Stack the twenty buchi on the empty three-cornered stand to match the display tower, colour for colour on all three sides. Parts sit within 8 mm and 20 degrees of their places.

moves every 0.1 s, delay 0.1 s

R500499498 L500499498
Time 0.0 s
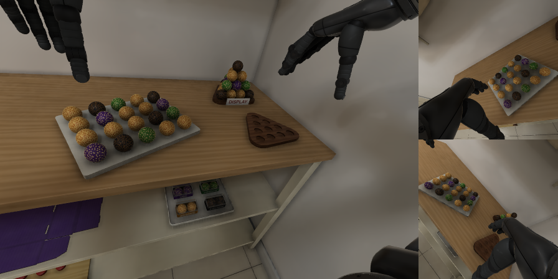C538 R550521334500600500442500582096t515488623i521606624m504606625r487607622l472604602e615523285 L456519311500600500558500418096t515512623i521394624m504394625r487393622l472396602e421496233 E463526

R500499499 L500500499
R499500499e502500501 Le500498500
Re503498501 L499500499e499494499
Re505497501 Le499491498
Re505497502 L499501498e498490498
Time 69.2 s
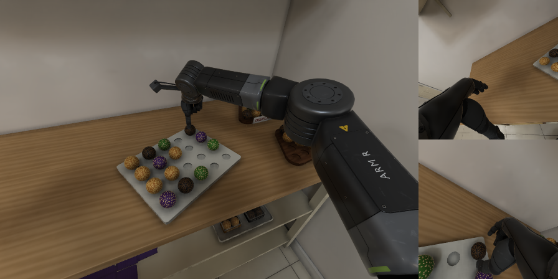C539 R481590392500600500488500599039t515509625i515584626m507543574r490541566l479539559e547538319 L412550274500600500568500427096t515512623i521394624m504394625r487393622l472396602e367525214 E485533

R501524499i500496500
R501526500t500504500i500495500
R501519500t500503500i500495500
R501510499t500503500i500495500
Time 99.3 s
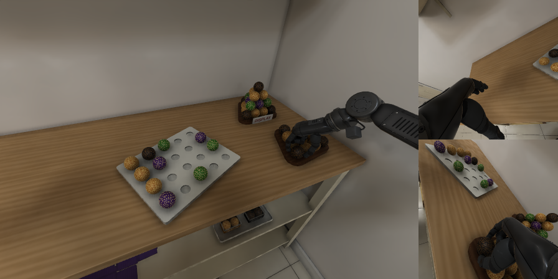C539 R577600362500600500414500551026t516517624i515572625m507545563r490543556l478542551e623552279 L412550274500600500568500427096t515512623i521394624m504394625r487393622l472396602e366525215 E485533

Rt500498500i500502500
Rt500498500i500502500
R499496499t500495500i500506500m500499502r500499501l500499501
R499489499t500493500i500509500m500499505r500500503
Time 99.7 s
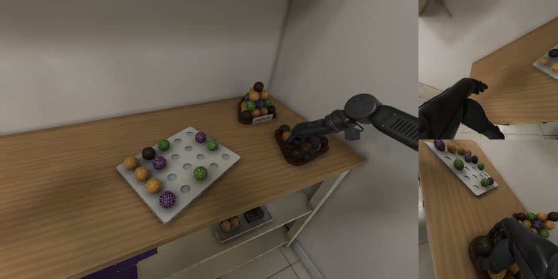C539 R577602362500600500414500551030t515515624i515575625m507545563r490543556l478542551e623552279 L412550274500600500568500427096t515512623i521394624m504394625r487393622l472396602e366525215 E485533

R498481500501501500500t500495500i500508500m500500506r500499504l501498505
R491472501501505500500t500498500m500500506r500499503l501499504e501492499
R481468501500509500500m499500505r500497504
R466473503500513500500m499499505r500498504l500500502
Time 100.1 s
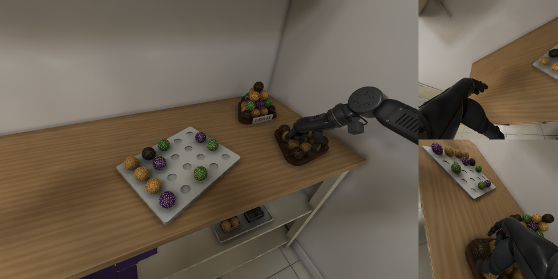C539 R576595362500600501415499553040t515509625i515584625m507545569r490542560l478539555e623550279 L412550274500600500568500427096t515512623i521394624m504394625r487393622l472396602e366525215 E485533

R455483505500516500500m500499503r500498503
R447492506500518500500r500500502l500500502
R446499506500518500500r500500502e483490524
R445503506500518500500l501500502e480488525
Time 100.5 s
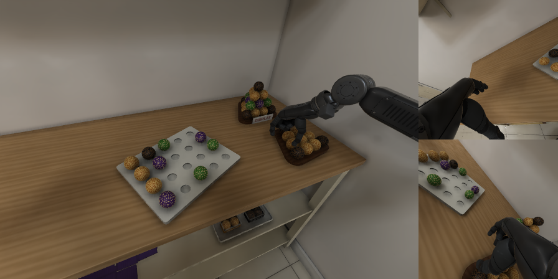C539 R559587364500600500429500571040t515509625i515584625m506543574r490540564l478539557e619547284 L412550274500600500568500427096t515512623i521394624m504394625r487393622l472396602e366525215 E485533

R445502506500518500500
R446502506500518501500
R445503506500518501500l500500501
R446503506500518500500e460488532
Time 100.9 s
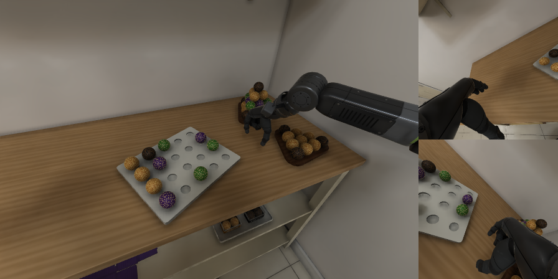C539 R536589367500600500449500586040t515509625i515584625m506543574r490540566l479539559e609543296 L412550274500600500568500427096t515512623i521394624m504394625r487393622l472396602e366525215 E485533

R447503506500518500500e453487532
R451502505501518500500
R456501504501518500500
R467501503500514500500
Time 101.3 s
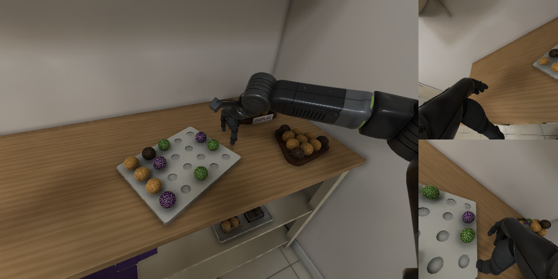C539 R514590370500600500473500596040t515509625i515584625m506543574r490540566l478539559e591538309 L412550274500600500568500427096t515512623i521394624m504394625r487393622l472396602e366525214 E485533

R477500502500510501500
R489499501
hold
hold
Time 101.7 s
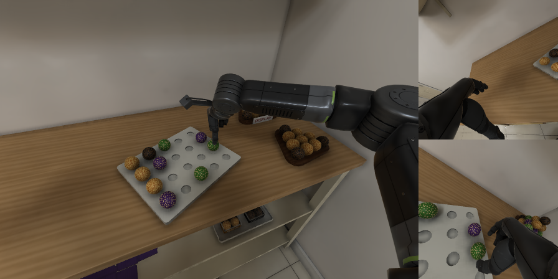C539 R503591371500600500488500599040t515509625i515584625m506543574r490540566l478539559e580537314 L412550274500600500568500427096t515512623i521394624m504394625r487393622l472396602e366525214 E485533

hold
hold
hold
R502499499
hold
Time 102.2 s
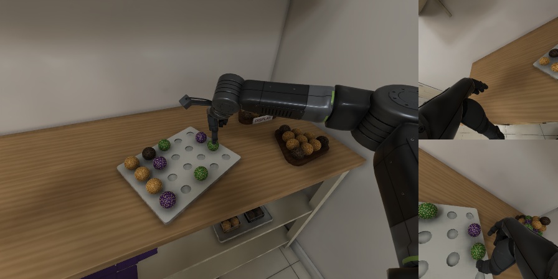C539 R503591371500600500488500599040t515509625i515584625m506543574r490540566l478539559e580537314 L412550274500600500568500427096t515512623i521394624m504394625r487393622l472396602e366525215 E485533

hold
R501499499
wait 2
R501513498t500504500i500495500
R501525498e499508502
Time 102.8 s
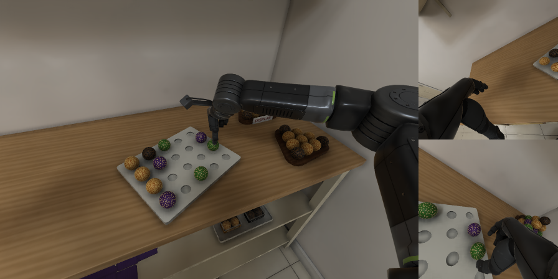C539 R504591371500600500488500599040t515509625i515584625m506543574r490540566l478539559e580537314 L412550274500600500568500427096t515512623i521394624m504394625r487393622l472396602e366525215 E485533

R501527499t500504500i500495500
R501519500t500504500i500495500
R501511499i500495500
Rt500504500i500495500
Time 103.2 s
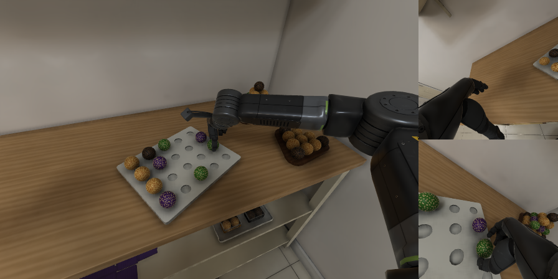C539 R504600371500600500488500599032t515514625i515578625m506543574r490540566l478539559e580541315 L412550274500600500568500427096t515512623i521394624m504394625r487393622l472396602e366525214 E485533

Rt500504500i500495500
Rt500504500i500495500
R501497500t500502499i500497499
R502490500t500507499i501493499m500500498r500501498l500500498
